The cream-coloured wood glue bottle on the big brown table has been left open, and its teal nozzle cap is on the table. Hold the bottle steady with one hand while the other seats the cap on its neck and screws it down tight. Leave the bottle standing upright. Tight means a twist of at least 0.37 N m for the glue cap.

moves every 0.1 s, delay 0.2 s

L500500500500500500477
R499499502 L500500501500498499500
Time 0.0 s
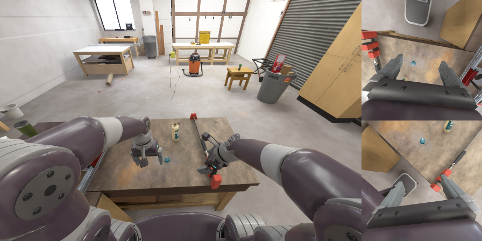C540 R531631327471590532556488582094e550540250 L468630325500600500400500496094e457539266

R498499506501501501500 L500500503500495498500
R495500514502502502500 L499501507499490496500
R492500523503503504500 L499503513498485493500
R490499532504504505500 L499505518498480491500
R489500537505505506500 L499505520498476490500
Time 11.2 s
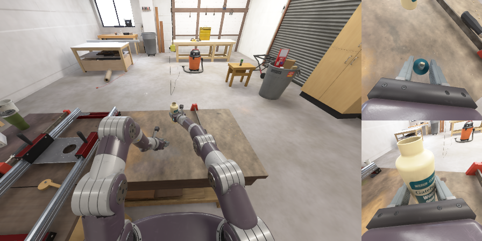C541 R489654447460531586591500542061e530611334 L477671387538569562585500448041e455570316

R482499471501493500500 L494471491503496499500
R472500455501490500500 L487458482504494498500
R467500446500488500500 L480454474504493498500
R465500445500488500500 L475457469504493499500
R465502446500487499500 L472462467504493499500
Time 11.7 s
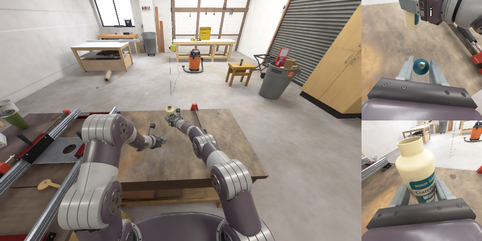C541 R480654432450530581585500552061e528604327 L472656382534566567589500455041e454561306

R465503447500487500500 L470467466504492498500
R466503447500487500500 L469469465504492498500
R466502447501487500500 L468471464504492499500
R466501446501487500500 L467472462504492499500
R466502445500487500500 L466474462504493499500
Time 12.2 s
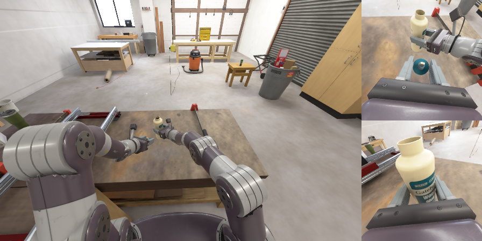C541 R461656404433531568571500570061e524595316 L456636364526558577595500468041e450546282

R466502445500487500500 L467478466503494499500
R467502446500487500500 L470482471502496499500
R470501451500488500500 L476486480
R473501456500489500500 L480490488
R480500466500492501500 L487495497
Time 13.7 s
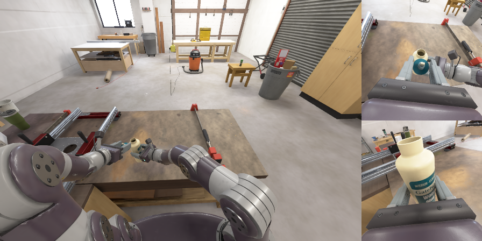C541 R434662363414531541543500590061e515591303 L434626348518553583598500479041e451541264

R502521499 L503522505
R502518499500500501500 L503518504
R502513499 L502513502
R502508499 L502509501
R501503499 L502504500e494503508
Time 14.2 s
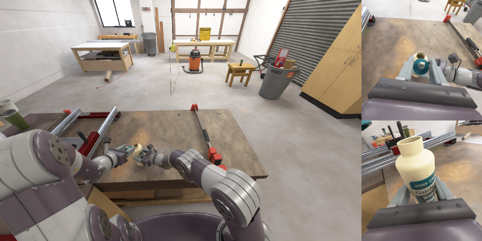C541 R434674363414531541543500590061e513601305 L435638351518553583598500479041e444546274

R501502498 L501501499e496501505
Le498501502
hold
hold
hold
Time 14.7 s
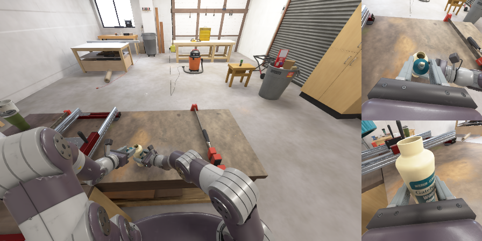C541 R434676363414530541543500590061e512603306 L434641352518553583598500479041e441548279

hold
L503500508
L504501517
L505501519
L505501518
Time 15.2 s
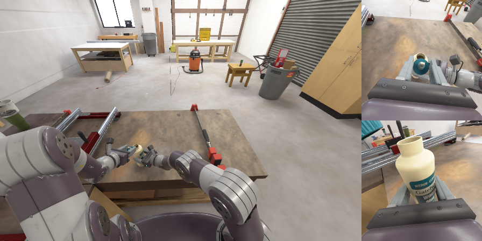C541 R434675363414530541543500590061e512603306 L435641354518553583598500479041e441548279

L505502514
L504503510
L502504505
L502503502
L501502502
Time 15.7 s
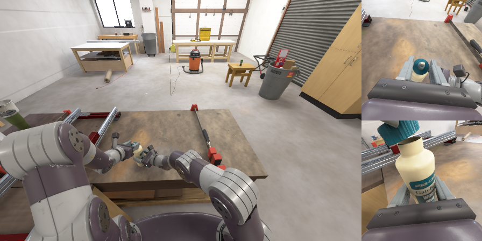C541 R434676363414530541543500590061e512603306 L437643363518553583598500479041e441550286

L501502502
L502502502499500500500
L502502502496500500500
L503502502491500501500
L503502502487500503500
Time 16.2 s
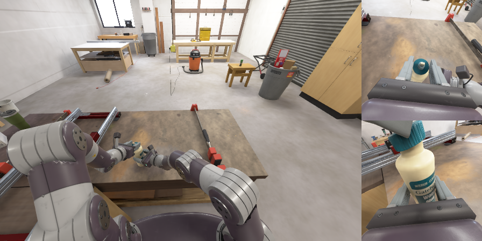C541 R434676363414530541543500590061e512603306 L437645364518554583598500479041e440552288

L502502501489500503500
L501502501493500502500
L501502499
L501503499499500500500
L501504499
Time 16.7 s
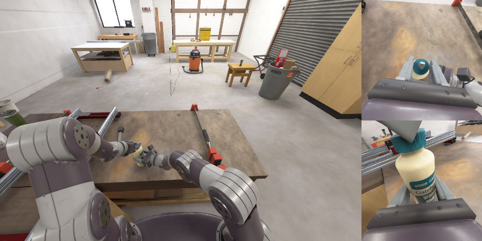C541 R434676363414530541544501590061e512603306 L437647365515568571598501479041e443549288

hold
hold
L501499500500500500500
hold
hold
hold
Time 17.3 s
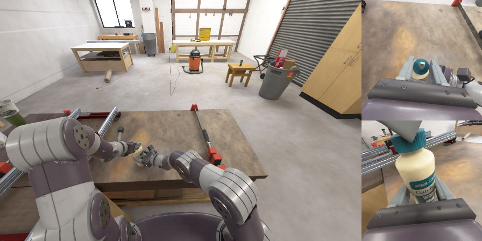C541 R434675363414531541543500590061e512603306 L437647365515568572598500479041e443549288

hold
hold
L501499499
hold
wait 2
L501499500500500500518
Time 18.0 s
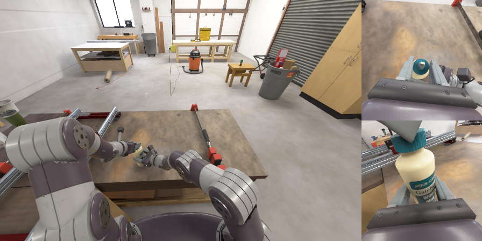C541 R434675363414530541543500590061e512603306 L437647365515568572598500479041e443549288

hold
hold
hold
hold
L501501498498500500500
L502503498494500501500
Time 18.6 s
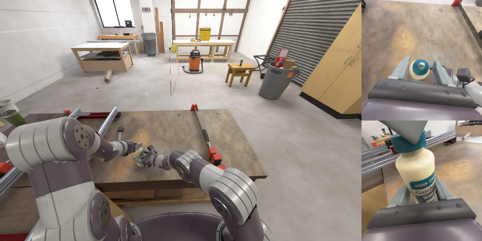C541 R434676363414530541543500590061e512603306 L437647365515568572598500479059e443549288

L503503497489501502500
L502501496484500502500
L500500496482499503500
L500500497484498503500
L501501498485497502500
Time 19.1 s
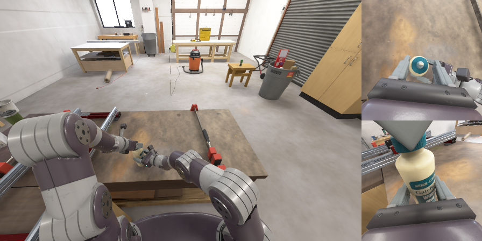C541 R434676363414531541543500590061e512603306 L438648364513581557598499479059e444547289

L500502497483496502500
L500502496481495502500
L499503495480494503500
L499504495481494503500
L499504496483494503500
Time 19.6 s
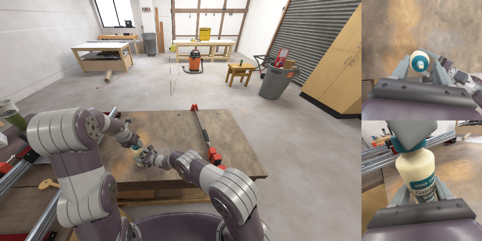C541 R434676363414531541543500590061e512603306 L437649363507596528599497486059e446548294

L500503497485494503500
L501501497489495503500
L501500498494497502500
L500500498497498501500
hold
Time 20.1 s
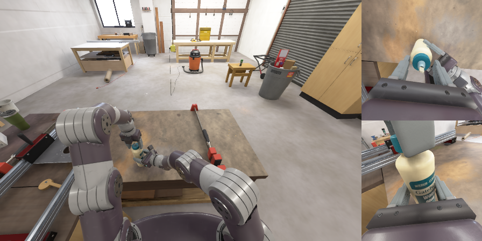C541 R434676363414531541543500590061e512603306 L437651362500600501600500497059e447553304

hold
hold
L502500501500500500492
L502501502500500500460
L501501501501501500460
L501500500501501500490
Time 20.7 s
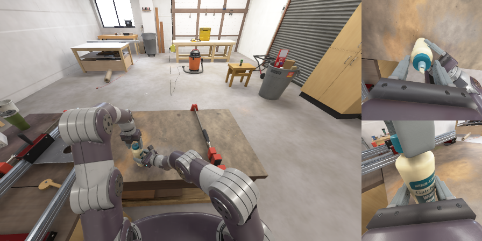C541 R434676363414530541543500590061e512603306 L436651362500600499600500498059e447554305

L501500500501500500490
L501500501500501500490
L501500500501511500500
L502500500501523500500
L502500500501536500500
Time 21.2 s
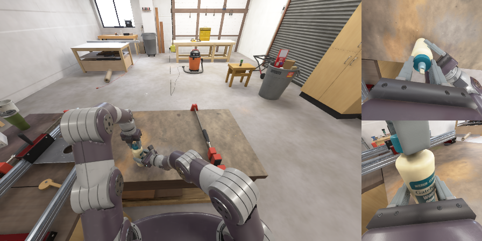C541 R434676363414530541543500590061e512603306 L436651362499600499600500497041e447555306

L501500500501547499500
L501500500501551499500
L502500500501551499500
L503500500500551499500
L503500500500552499500
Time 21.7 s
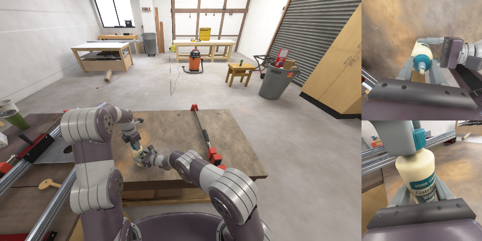C541 R434675363414530541544500590061e512603306 L436652362499600499574500432041e447555306

L503500499500552498500
L503500499500552498500
L503500499500552499500
L503500499500552499500
L502500499500552499500
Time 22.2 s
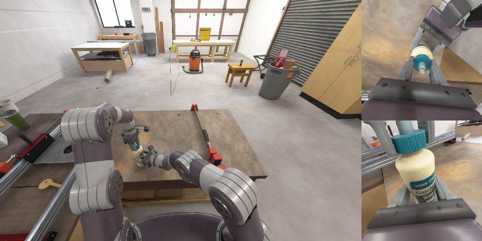C541 R434675363414530541544500590061e512603306 L436652363499600500485500401041e447555306

L502500499499552498500
L502500498499552499500
L503500498500552499500
L503500498499551499500
L502500498499551499500
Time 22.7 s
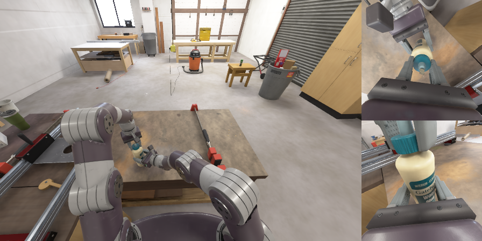C541 R434675363414530541543500590061e512603306 L436652363499600500413499450041e447555306

L502500498499552499500
L502500498499552499500
L502500498499551499500
L501500498499551499500
L501500498499551499500
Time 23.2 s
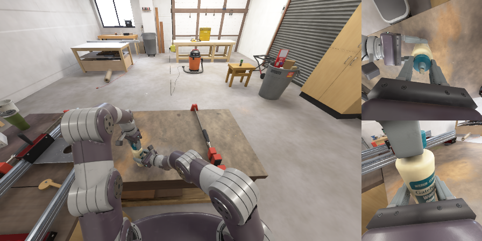C541 R434676363414531541543500590061e512603306 L436652363499600500416499554041e447555306

L501500498499551500500
L502500498499551500500
L501500498499551500500
L501500498499551500500
L501500499499551500500
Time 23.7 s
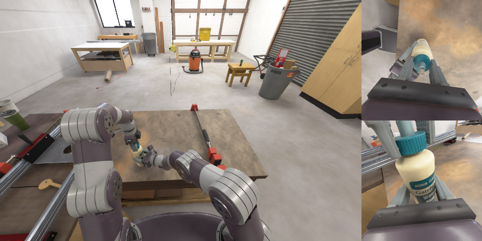C541 R434676363414531541543500590061e512603306 L436652363499600500498500600041e447555305

L501500499499551500500
L501500499500549500500
L501500499500541500500
L501500499500529500510
L501499500500515500500
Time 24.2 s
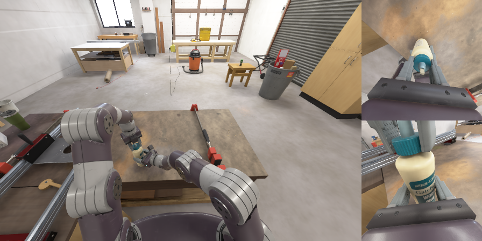C541 R434676363414531541543500590061e512603306 L436652362500600500581500558041e447555306

L501499499500503500500
L501499499500490500500
L501499499500477500500
L501499499500463500500
L501499499500453500500
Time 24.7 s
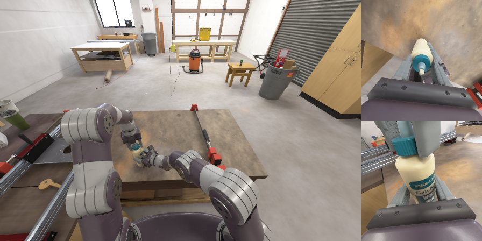C541 R434675363414530541543500590061e512603306 L436653362500600500592500540051e447555306

L501499499500449500500
L500499499500448500500
L500499500500448500500
L501499500500448500500
L501499499500448500500
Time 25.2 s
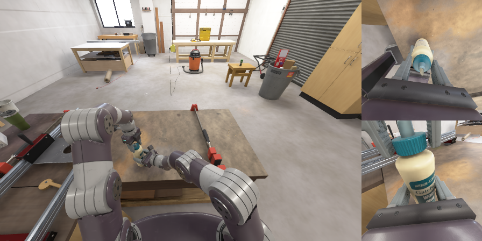C541 R434676363414530541543500590061e512603306 L436653362500600500529500596051e447555306

L501499499500449500500
L501499499500449500500
L501499499500448500500
L501499499500448500500
L501499499500449500500
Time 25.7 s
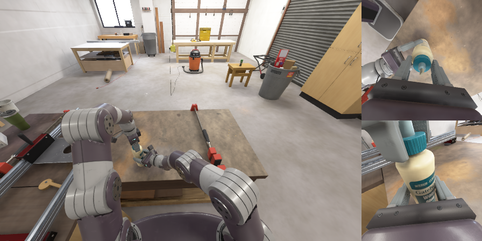C541 R434676363414530541543500590061e512603306 L436653363500600500435500576051e447555306

L501499499500449500500
L501499499500448500500
L501499499500448500500
L501499499501450500500
L500499499501459500500
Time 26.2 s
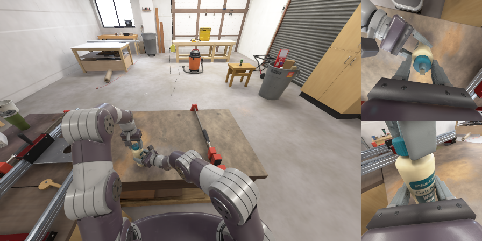C541 R434676363414530541543500590061e512603306 L437652362500600499400500497051e447555306

L500499499500471500500
L501499499500485500500
hold
hold
L501499499500500500460
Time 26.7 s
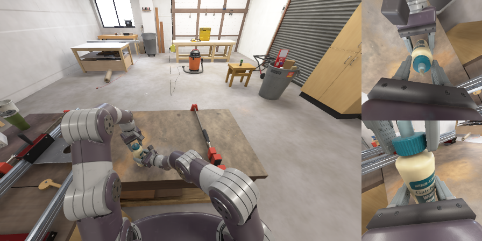C541 R434676363414531541543500590061e512603306 L436652362499600500430499428051e447555305

L501499500500500500460
L501499500500500500460
L501499499500500500490
L501499499500500500490
L501499499500500500490
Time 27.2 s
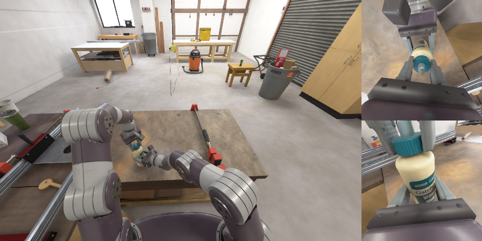C541 R434676363414531541543500590061e512603306 L437652362500600500431499428041e447555306

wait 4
L501499500500511500500
L501500500500523500500
L501500499500535500500
L501500499501544500500
L501500500500548500500
L501500500500550500500
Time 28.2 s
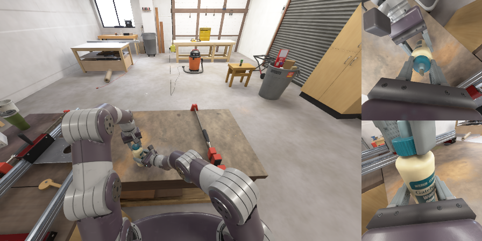C541 R434676363414530541543500590061e512603306 L436653362500600499411499454041e447555306

L501500500500550499500
L502500499501549499500
L502499499501549499500
L502499500500549499500
L502500500500549499500
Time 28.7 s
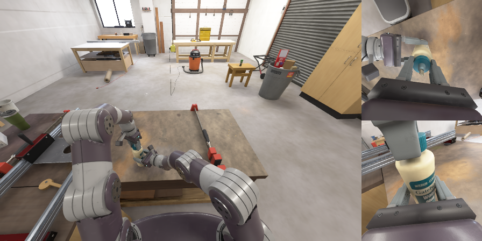C541 R434676363414530541544500590061e512603306 L436653362499600500415499553041e447555306

L503499499500548499500
L503499499500544499500
L503499499500538499500
L502500499500527499500
L502499499500517499500
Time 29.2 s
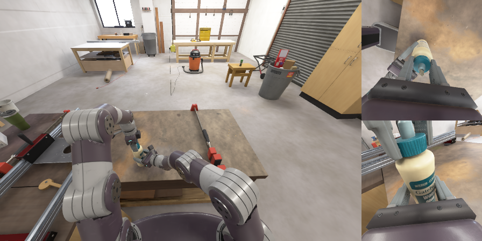C541 R434675363414530541544500590061e512603306 L436653363499600500480500598041e447556306

L502499499500513499500
L503499499500512499500
L503499498500512499500
L502500498500512499500
R501498499500498500500 L501499499500498500500
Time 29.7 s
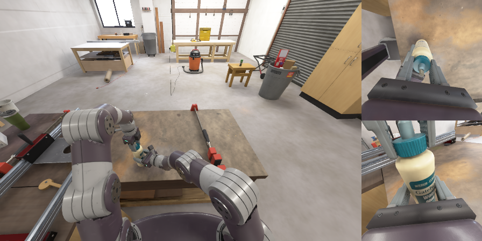C541 R434675363415530542544500590061e512603306 L436653363499600500517500598041e447555306

hold
hold
hold
R501498498
L501499498500501500500
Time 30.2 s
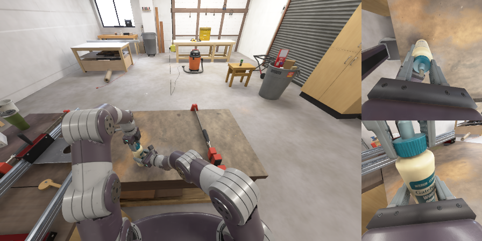C541 R435675363414530542544500590061e513603305 L436653363499600500517500599041e447555305

L501499499500504500500
L501499499500506501500
L501499498500506501500
hold
hold
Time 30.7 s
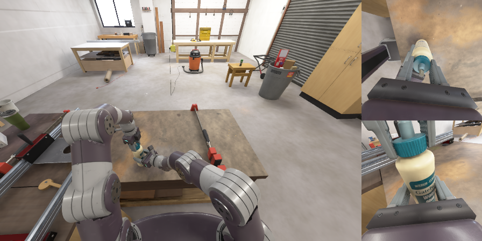C541 R435675363415530544546500589061e512603305 L436653363499600500520500598041e447555305

L501499498500503501517
hold
hold
L501499499500502500500
L501497499501501500536
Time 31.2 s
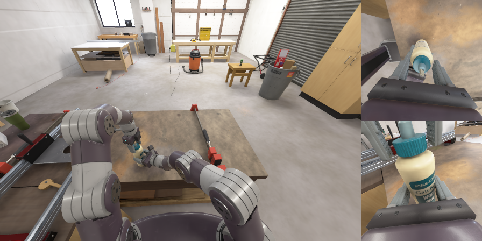C541 R434675363414530542544500590061e512603305 L436653362498600501522500598058e447555305

L501490499503501501500
L502481496506500501500
L503471490510500501500
R502496499500501501500 L504465483513500502500
R504491501500502501500 L505466476514500503500
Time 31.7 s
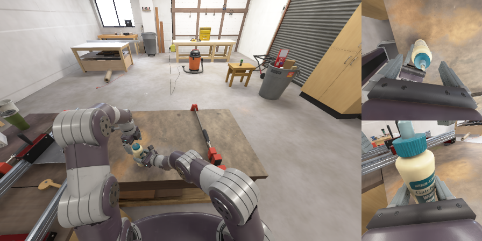C541 R434675363414530542544500590061e513603305 L437647361498600507523493597094e448552301

R508485508501504500500 L505472473514500502500
R516481523500507500500 L505478473512500502500
R524480536500509500500 L505483476509500502500
R532481547500511500500 L504489484506500501500
R536483553500512501500 L503494491504500500500
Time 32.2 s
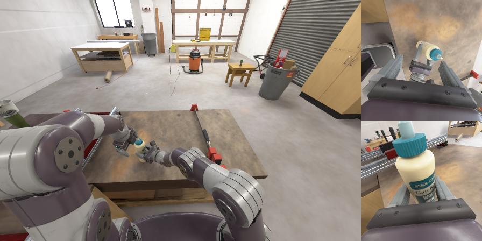C540 R439669371418530548551500586061e514599307 L438632350493594533524470592094e453541274

R537485555500513501500 L502498495
R538486555500513500500
R538486553500513500500
R538486554501514500500
R539487555501514500500
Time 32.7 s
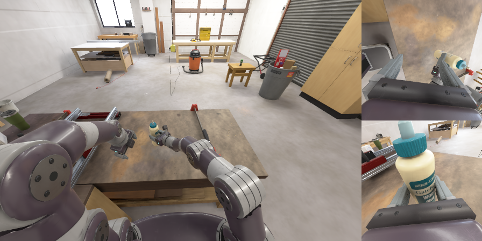C541 R456663397429531564567501574061e522597314 L439630346493592538524465590094e454539265

R539488554500513500500
R539487554500513500500
R538488552500513500500
R534489547501512501500
R528490537501510501500
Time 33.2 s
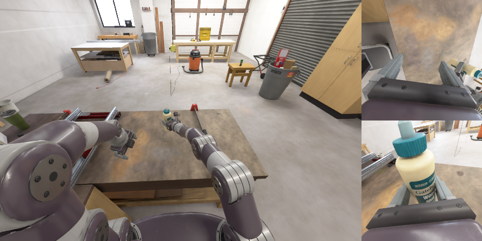C541 R479657431449532580585500553061e527603325 L439630345493592537524465591094e454539265

R519492525500507500500
R511494514501504500500
R505496504
hold
R500498498500500500500
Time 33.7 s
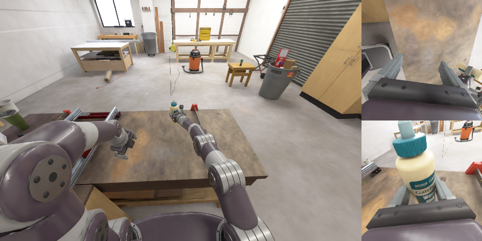C541 R490654447461531587591500541061e530610334 L439630345493593537524465591094e454539264

hold
R501498498
R501498498
R501503498e500505501 L501504499e500505502
R500511498e500513501 L500512499e500514502
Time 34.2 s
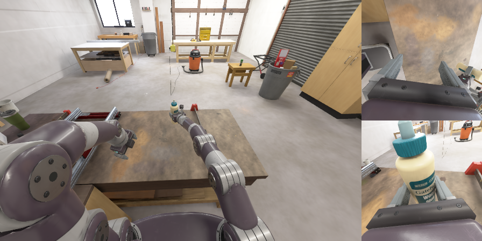C541 R490654447461531586591500541061e530610334 L439630345493593537524465591094e454539265

R500518498e500521501 L500520499e500520502
R500523498e500526500 L501524499e499521504
R501522499e500525501 L501523498e499520504
R501517499e500521501 L501519498e500519502
R501515498e500519500 L501517498e500519501
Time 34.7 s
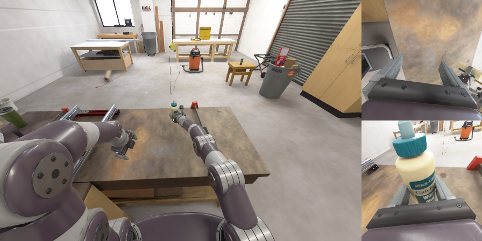C541 R490656447461532586591500541061e530610334 L439632346493593537524465591094e454539266

R501516497e500519500 L500517498e500519501
R501517498e500519500 L500517499e500520501
R501514498e500518501 L501515499e500520500
R501508498e500513500 L501510499e501517498
hold
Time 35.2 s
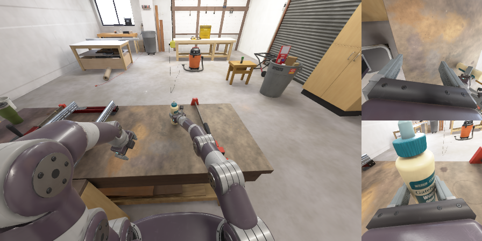C541 R490656447461531586591500541061e530611334 L439631346493593537524465591094e454540266

R500499498
hold
hold
hold
R501500499500500500520
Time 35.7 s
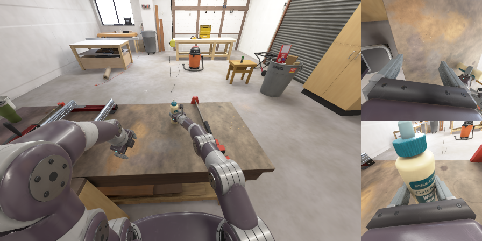C541 R490654447461531587591500541061e530610334 L439630346493593537524465591094e454539265

hold
hold
hold
R502499496
R504499491499500500500
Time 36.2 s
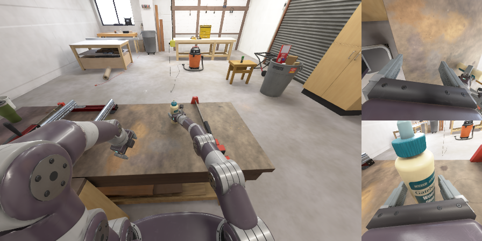C541 R490654448461531587591500541081e530610334 L439630346493593537524465591094e454539265

R507498484498500499500
R512496472496500498500
R516493464494500497500
R516488463493500497500
R514487467494500497500
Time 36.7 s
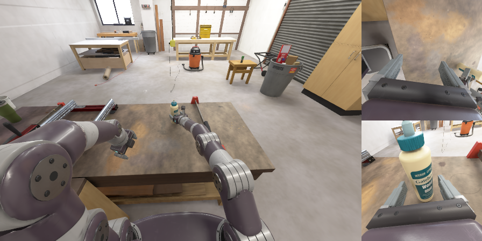C541 R494653438462536585591500541081e532603329 L439630346493593537524465591094e454539265

R509490477495500498500
R505494488
R502497495
hold
hold
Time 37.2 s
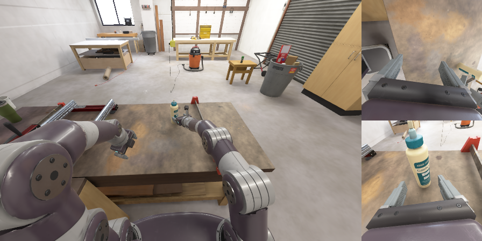C541 R499647427463543582591500541081e535587321 L439630346493593537524465591094e454540266

hold
hold
hold
hold
hold
